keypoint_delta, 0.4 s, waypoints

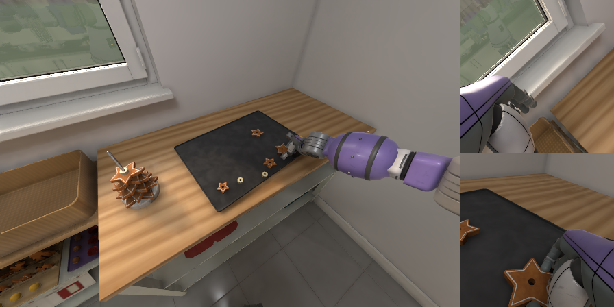R 247 507 487, -35 91 21, 51 0 86, 26, tips 16 18 107, 16 75 108, 6 43 74, -10 41 66. L -491 163 239, 1 100 0, 29 0 -96, 96, tips 15 12 123, 21 -106 124, 4 -106 125, -13 -107 122. Base. Camera 508, 0 73 68, 100 0 0

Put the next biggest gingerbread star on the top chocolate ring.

R501502500507499513491499485t500508498i501492497m500500496r500500496 L500500500
